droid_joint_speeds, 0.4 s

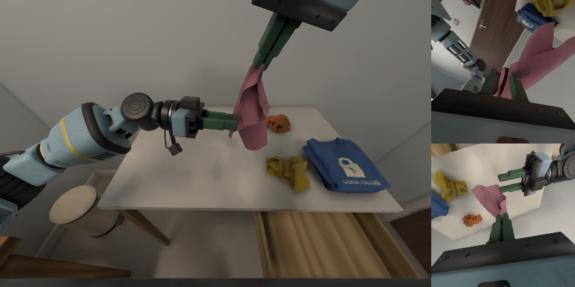R joints 150 31 -80 100 106 -92 76, 479 -80 1214, 36 22 -91, 0 97 23, 2. L joints 97 36 -66 107 141 -35 -46, 465 -37 1092, -11 -99 -4, 96 -10 -26, 30. Torso joints 388. Base. Head 0 46. Camera 202 0 1293, 70 0 -72, 0 -100 0

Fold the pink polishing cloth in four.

[-0.01, 0.00, 0.00, 0.00, 0.00, 0.00, 0.00, 0.96, 0.09, -0.11, -0.12, -0.03, -0.02, 0.13, 0.03, 0.73, 0.002, 0.000, 0.000, 0.000, 0.00, 0.00]
